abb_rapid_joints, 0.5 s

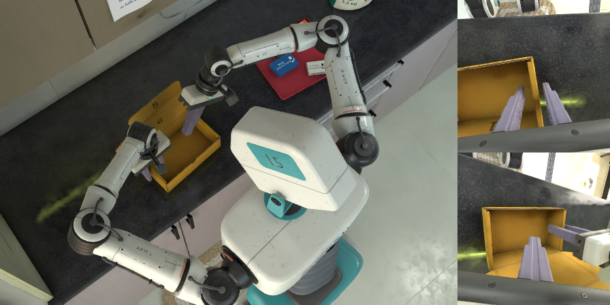R joints 105 37 -100 102 -64 61 -114, 455 -27 138, 1 50 -87, 11 86 49, 0. L joints 110 27 -116 99 -75 72 -115, 459 112 50, 0 0 -100, 1 100 0, 36. Torso joints 316. Base. Camera -130 371 1619, 28 -27 -92, -70 -71 0
T_ROB_R: MoveAbsJ [105.0,37.4,-99.8,101.9,-64.2,60.6,-114.3], vmax, fine, tool0;
T_ROB_R: g_MoveTo 0.0;
T_ROB_L: MoveAbsJ [109.5,26.8,-115.7,98.6,-74.6,71.6,-115.4], vmax, fine, tool0;
T_ROB_L: g_MoveTo 36.4;
Set_torso [316.4];
Set_base [0.0,0.0,0.0];

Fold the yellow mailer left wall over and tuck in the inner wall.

T_ROB_R: MoveAbsJ [114.0,38.6,-106.7,102.3,-68.1,78.8,-118.3], vmax, fine, tool0;
T_ROB_R: g_MoveTo 2.2;
T_ROB_L: MoveAbsJ [109.6,27.5,-115.9,99.3,-74.8,71.4,-115.0], vmax, fine, tool0;
T_ROB_L: g_MoveTo 0.4;
Set_base [0.0,0.1,0.0];
